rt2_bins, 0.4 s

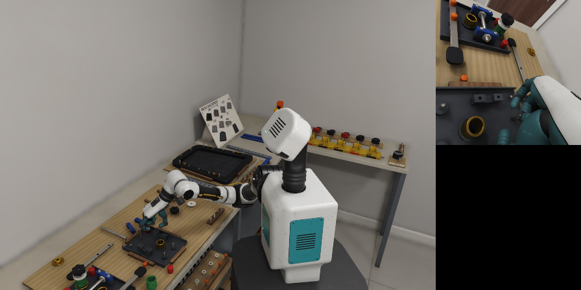R 445 -320 896, 0 0 -100, 96 29 0, 20, tips 17 22 107, 17 71 108, 7 43 74, -10 40 66, -22 40 59. Base. Camera 338 784 1773, -12 -90 -42, -99 12 2

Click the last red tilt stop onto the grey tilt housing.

0 107 181 123 127 128 187 202 128 128 128 128 128 128 128 128 128 128 128 128 128 128 128 128 128 128
